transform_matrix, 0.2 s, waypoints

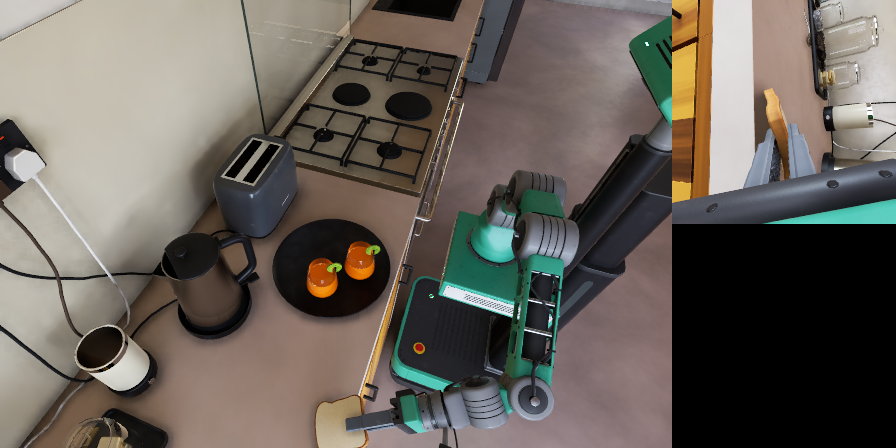R 299 643 47, 84 39 -38, 34 16 93, 11. Camera 268 821 913, 22 -59 -77, -94 -35 0
matrix: -0.423 0.341 0.840 0.299 0.906 0.162 0.391 0.643 -0.003 0.926 -0.377 0.047; gripper: 0.011

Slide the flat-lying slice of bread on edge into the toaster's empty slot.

matrix: -0.467 0.451 0.760 0.302 0.884 0.238 0.402 0.633 0.000 0.860 -0.510 0.076
